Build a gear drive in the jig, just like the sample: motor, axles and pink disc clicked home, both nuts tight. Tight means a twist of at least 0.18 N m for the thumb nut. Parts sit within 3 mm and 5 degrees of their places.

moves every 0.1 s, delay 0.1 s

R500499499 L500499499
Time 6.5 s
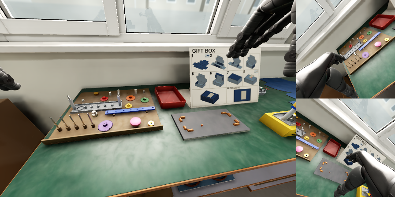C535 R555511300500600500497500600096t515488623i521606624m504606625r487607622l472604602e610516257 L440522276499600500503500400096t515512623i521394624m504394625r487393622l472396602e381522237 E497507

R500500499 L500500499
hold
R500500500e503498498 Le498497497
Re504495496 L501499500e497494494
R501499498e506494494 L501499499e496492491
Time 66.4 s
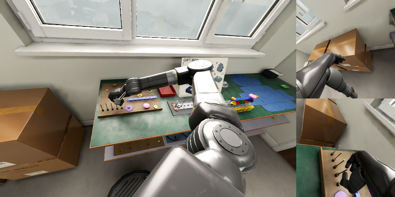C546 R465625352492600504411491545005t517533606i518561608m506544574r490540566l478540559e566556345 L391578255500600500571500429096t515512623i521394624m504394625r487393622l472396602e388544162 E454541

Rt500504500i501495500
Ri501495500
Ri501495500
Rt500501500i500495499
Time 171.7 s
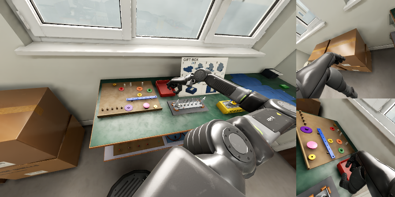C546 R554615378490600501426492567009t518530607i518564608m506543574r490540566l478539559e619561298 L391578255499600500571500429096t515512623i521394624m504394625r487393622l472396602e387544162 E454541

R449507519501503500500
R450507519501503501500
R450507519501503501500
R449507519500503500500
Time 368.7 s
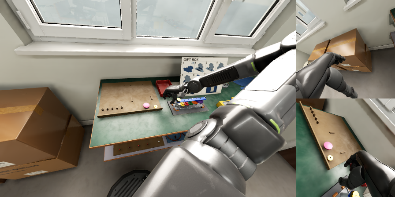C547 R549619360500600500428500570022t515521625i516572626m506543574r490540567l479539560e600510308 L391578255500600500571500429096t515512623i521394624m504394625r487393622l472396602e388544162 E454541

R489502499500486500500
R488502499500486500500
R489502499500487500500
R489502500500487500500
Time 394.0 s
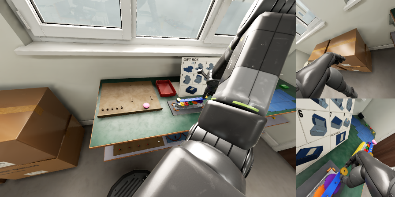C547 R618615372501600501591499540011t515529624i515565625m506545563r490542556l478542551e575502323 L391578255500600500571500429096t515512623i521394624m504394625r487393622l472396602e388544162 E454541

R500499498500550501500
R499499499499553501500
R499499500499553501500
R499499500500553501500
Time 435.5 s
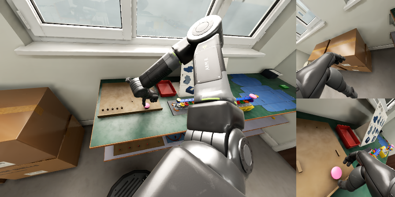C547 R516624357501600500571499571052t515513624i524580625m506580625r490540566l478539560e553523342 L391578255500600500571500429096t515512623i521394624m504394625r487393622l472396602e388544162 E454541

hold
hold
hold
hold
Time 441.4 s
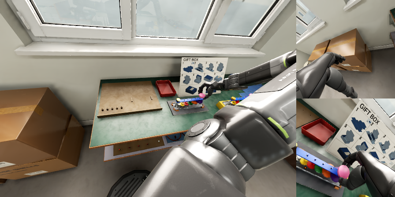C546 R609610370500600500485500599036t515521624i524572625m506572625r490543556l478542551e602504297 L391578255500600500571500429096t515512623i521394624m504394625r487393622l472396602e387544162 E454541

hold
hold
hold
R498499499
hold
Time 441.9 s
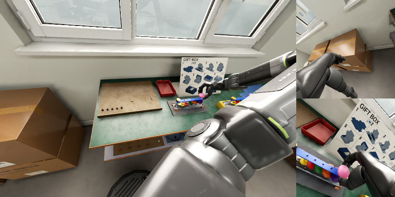C546 R609610370500600500485500599036t516521624i524572625m506572625r490543556l478542551e602504297 L391578255499600500571500429096t515512623i521394624m504394625r487393622l472396602e387544162 E454541

hold
hold
R499500500
R499501501
R499503501t501526493
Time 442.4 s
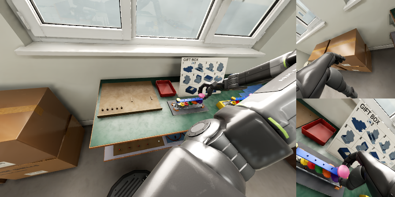C546 R609611370500600500485500599036t516521624i524572625m506572625r490543556l478542551e602504297 L391578255499600500571500429096t515512623i521394624m504394625r487393622l472396602e387544162 E454541

R499504500
R499504500
R499503500
R499502500
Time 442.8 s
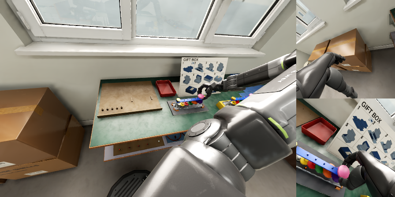C546 R608613370500600500485500599036t515521624i524572625m506572625r490543556l478542551e603506297 L391578255499600500571500429096t515512623i521394624m504394625r487393622l472396602e387544162 E454541

hold
hold
hold
R499500500
R499502500
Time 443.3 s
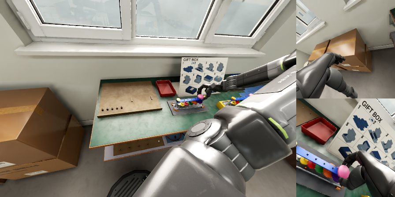C546 R609613370500600500485500599036t515521624i524572625m506572625r490543556l478542551e604507297 L391578255499600500571500429096t515512623i521394624m504394625r487393622l472396602e387544162 E454541

R499504500
R499503500
hold
hold
Rt503522495i498490498m500490497
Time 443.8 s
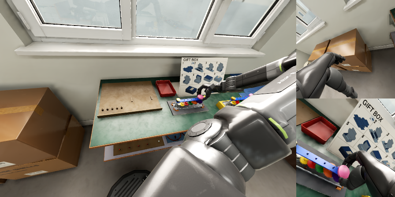C546 R609615370500600500485500599036t515521624i524571625m506572625r490543556l478542551e605508298 L391578255499600500571500429096t515512623i521394624m504394625r487393622l472396602e387544162 E454541

Rt501509498i499496499m500496499
Rt500499500i500501500m500501500
Rt500499500m500501500
Rt500499500i500502500m500502500
Rt500499500i500502500m500502500
Rt500496500i500505500m500505500
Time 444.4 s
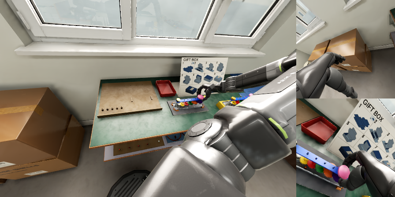C546 R609615370500600500485500599041t515518624i524573625m506574625r490543556l478542551e605508298 L391578255499600500571500429096t515512623i521394624m504394625r487393622l472396602e387544162 E454541

Rt500490500i500510500m500509500r500500503l500499501
Rt500490500i500510500m500510500r500497506l500498505
Rt500494500r500498504l500499504
Rr500498506l501499506
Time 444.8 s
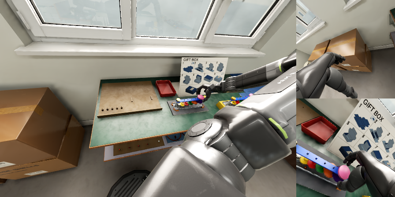C546 R608615370500600500485500599058t515510624i524582625m506582625r490542559l478541552e605508298 L391578255499600500571500429096t515512623i521394624m504394625r487393622l472396602e387544162 E454541

Rr500499505
Rl501499504
Rl500500502
Rl500500501e495497505
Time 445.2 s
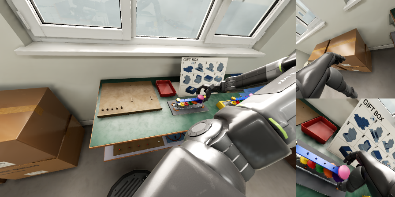C546 R608615370500600500485500599062t515508624i524585625m506585625r490540565l479539559e605508298 L391578255499600500571500429096t515512623i521394624m504394625r487393622l472396602e387544162 E454541

R499499499
Re491495509
hold
Re488495512
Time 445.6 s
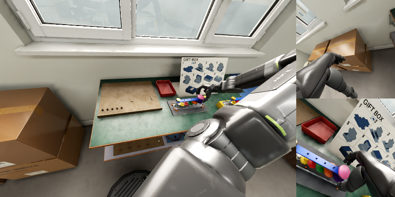C546 R608615370500600500485500599062t515508624i524585625m506585625r490540566l479539559e602507300 L391578255499600500571500429096t515512623i521394624m504394625r487393622l472396602e387544162 E454541

Re486494514
Re485494516
Re485495515
Re483497516
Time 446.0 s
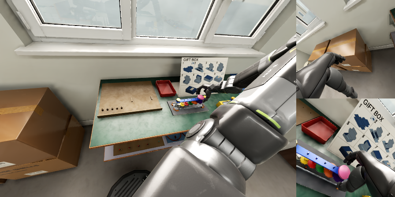C546 R608615370500600500485500599062t515508624i524585625m506585625r490540566l479539559e597504305 L391578255499600500571500429096t515512623i521394624m504394625r487393622l472396602e387544162 E454541

Re481497518
Re480498520
Re479499520
Re477502521
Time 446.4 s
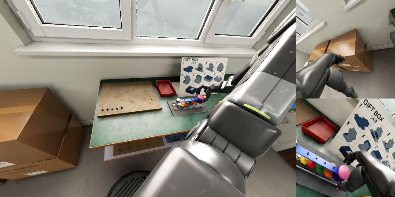C546 R608615370500600500485500599062t515508624i524585625m506585625r490540566l479539559e589503313 L391578255499600500571500429096t515512623i521394624m504394625r487393622l472396602e387544162 E454541

Re476503521
Re477505521
Re476507522
Re476509522
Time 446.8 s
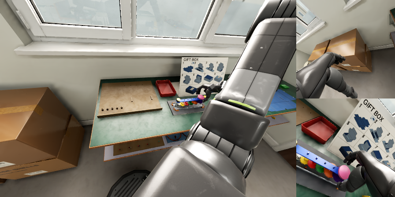C547 R608615370500600500485500599063t515508624i524585625m506585625r490540566l479539559e580504321 L391577255499600500571500429096t515512623i521394624m504394625r487393622l472396602e387544162 E454541

Re476511521
Re476513520
Re476516520
R500493499e478512515
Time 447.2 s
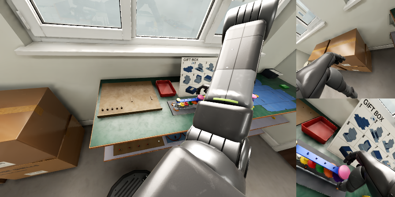C547 R608615370500600500485500599063t515508624i524585625m506585625r490540566l479539559e569508330 L391578255499600500571500429096t515512623i521394624m504394625r487393622l472396602e387544162 E454541

R500481499e482499505
R499467499e483488497
R498455497e480479491
R497454495e480479489
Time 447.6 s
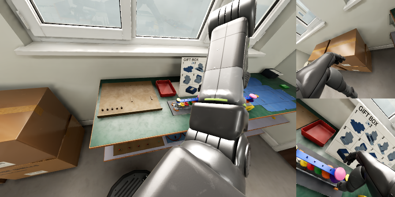C547 R608606370500600500485500599062t515508624i524585625m506585625r490540566l479539559e561509333 L391578255499600500571500429096t515512623i521394624m504394625r487393622l472396602e387544161 E454541

R496463493e483483490
R495473492e484489494
R495476491e476505507
R496478490499500500500e462532526
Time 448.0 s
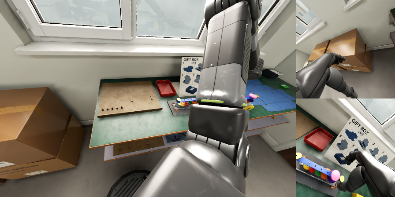C547 R607591367500600501485499599062t515508624i524585625m506585625r490540566l479539559e553501330 L391577255500600500571500429096t515512623i521394624m504394625r487393622l472396602e388544162 E454541

R495479491e460554535
R494480493e471552528
R496488496e487530514
R499495498e498509504
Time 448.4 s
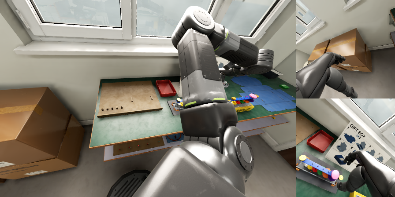C547 R605582363500600500485501599063t515508624i524585625m506585625r490540566l479539559e539517340 L391578255500600500571500429096t515512623i521394624m504394625r487393622l472396602e388544161 E454541

Re501502501
hold
hold
hold
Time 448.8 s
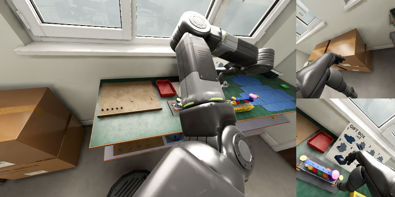C547 R605582364500600500485500599063t515508624i524585625m506585625r490540566l479539559e538520342 L391578255500600500571500429096t515512623i521394624m504394625r487393622l472396602e387544162 E454541

hold
hold
hold
hold
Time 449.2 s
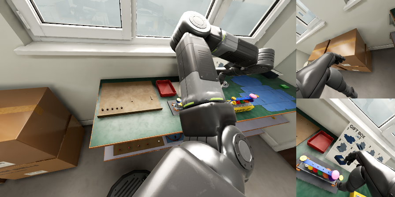C547 R605582364500600500485500599063t515508624i524585625m506585625r490540566l479539559e538520342 L391578255500600500571500429096t515512623i521394624m504394625r487393622l472396602e388544162 E454541

hold
hold
hold
hold
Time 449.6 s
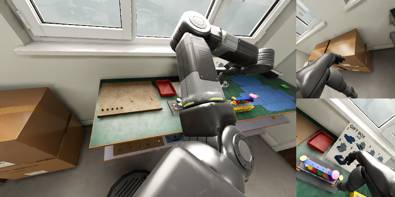C547 R605582364500600500485500599063t515508624i524585625m506585625r490540566l479539559e538520341 L391578255500600500571500429096t515512623i521394624m504394625r487393622l472396602e388544162 E454541

done
